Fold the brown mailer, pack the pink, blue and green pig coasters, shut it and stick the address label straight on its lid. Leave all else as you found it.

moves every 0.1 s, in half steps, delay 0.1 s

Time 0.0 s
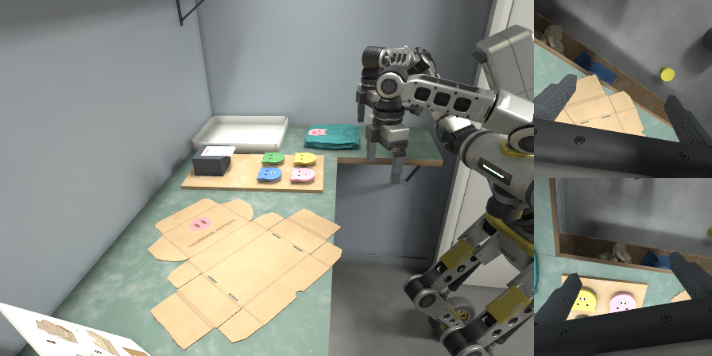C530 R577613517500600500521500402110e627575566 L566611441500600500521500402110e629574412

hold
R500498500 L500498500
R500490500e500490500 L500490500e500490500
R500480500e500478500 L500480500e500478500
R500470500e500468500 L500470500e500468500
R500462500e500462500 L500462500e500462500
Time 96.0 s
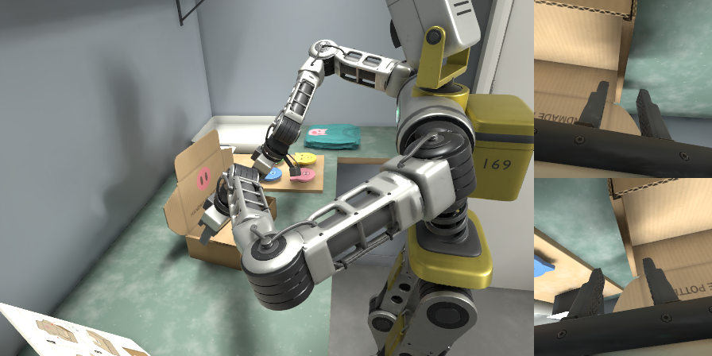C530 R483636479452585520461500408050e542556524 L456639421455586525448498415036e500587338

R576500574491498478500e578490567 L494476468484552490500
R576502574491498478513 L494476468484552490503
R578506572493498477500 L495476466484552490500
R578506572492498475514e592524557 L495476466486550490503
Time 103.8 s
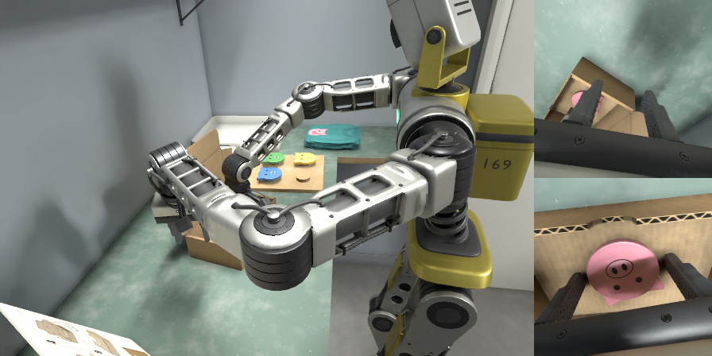C530 R470661449490599502474500404100e526579492 L454625402499598521400500496050e500575335

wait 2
R502458499
R504414499
R506392504500502500500
R511402515e507436529
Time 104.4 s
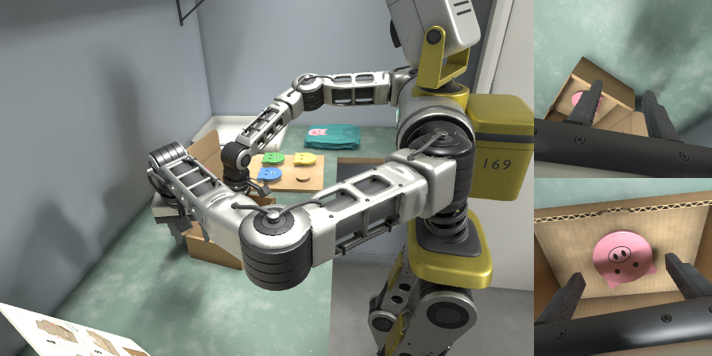C530 R471649448490599502474499404100e526574494 L454625402499598521400500496050e500575335

R517424545
R525448572500502500500
R531474591500504500500
R533492596
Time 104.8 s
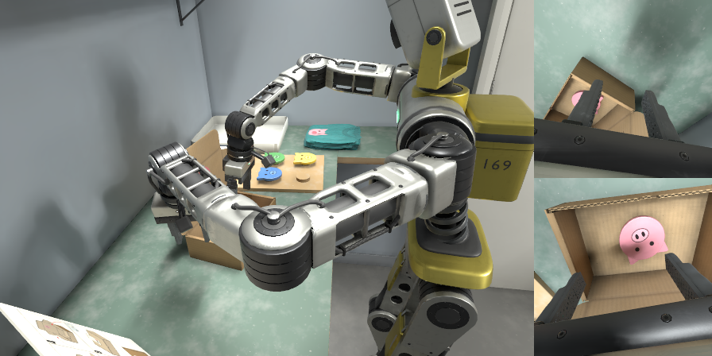C530 R475634459489599503472499404100e530563505 L454625402499598521400500496050e500575335

R534500598501504497500e546490578
R532500599501504497503e548490571
R532500599499504498500e554492569
R534502600500504500500
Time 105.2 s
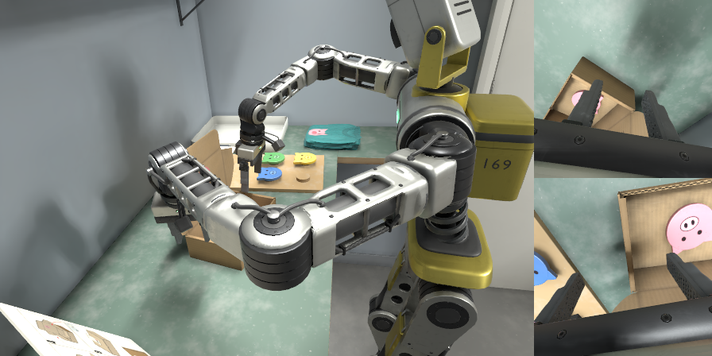C530 R483634480490599503470500405103e540560522 L454625402499598521400500496050e500575335

R534504600
R534506598500504500500
R534512598
R532518599501504497500e558508542
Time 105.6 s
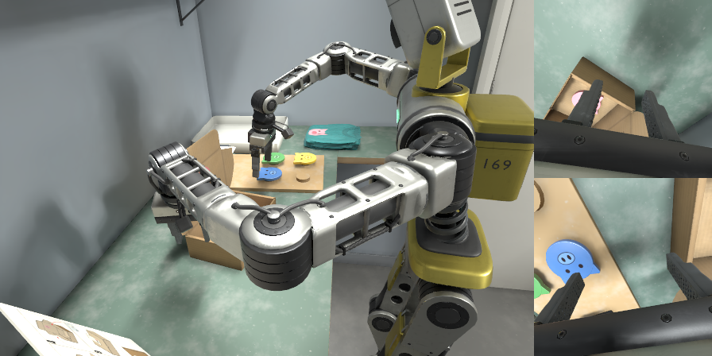C530 R490635502489599503467499406103e553561536 L454625402499598521400500496050e500575335

R531522597e555504535
R529520589500504500500
R520512557
hold
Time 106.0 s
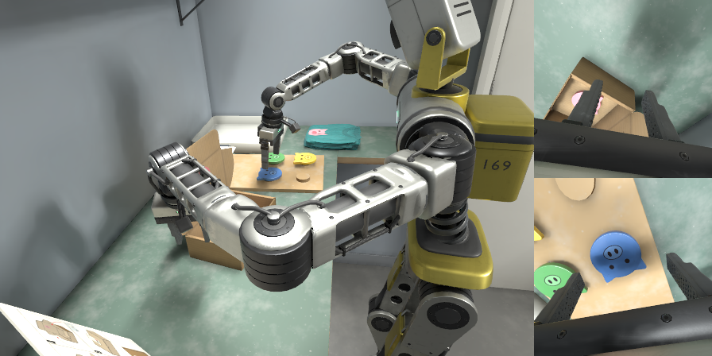C530 R497639521490599503465499406103e565563544 L453625402499598521400500496050e500575335

R500500500
hold
R498506501
R493538504502498499500
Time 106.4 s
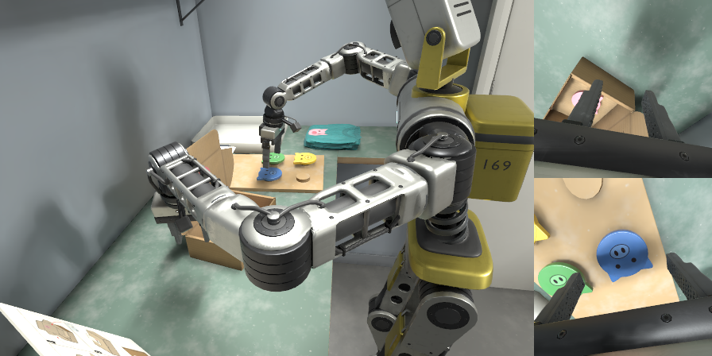C530 R497639522490599503465500406103e567563544 L453625402499598521400500496050e500575335

R489568506
R491570505
R494550502
R496530501
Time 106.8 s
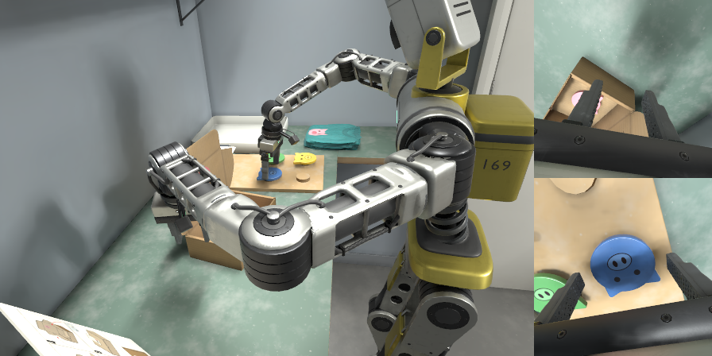C530 R495651523491600504465500406103e564568543 L453625402499598521400500496050e500575335

R498518501
R498508501
hold
hold
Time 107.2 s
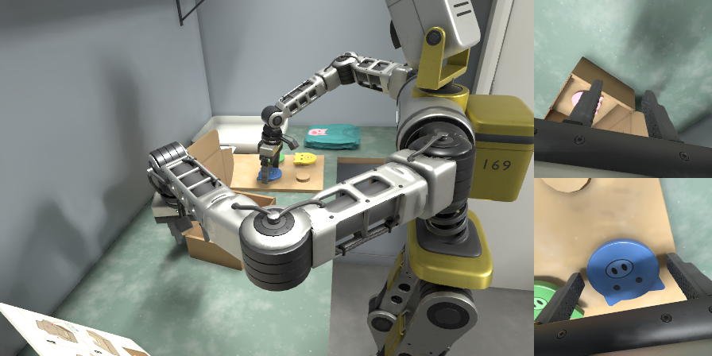C530 R495655523490599504465500406103e562571543 L454625402499598521400500496050e500575335

R500500500500500500460
R500500500500500500460
R500500500500500500460
R500500500500500500490
R500500500500500500490
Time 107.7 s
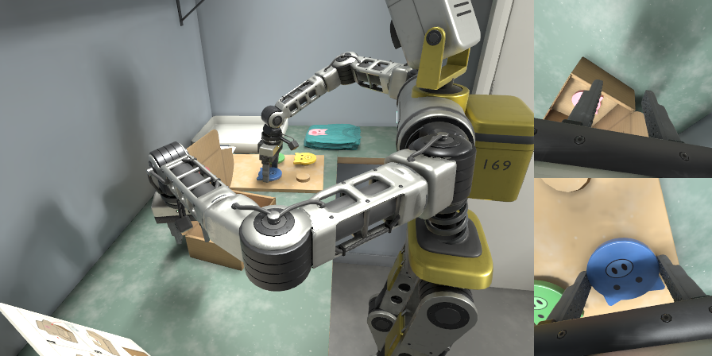C530 R495655523490599504465500406082e562571542 L454625402499598521400500496050e500575335

R500500500500500500490
R500494500e497488497
R500470500e503480501
R499448498
R500458500
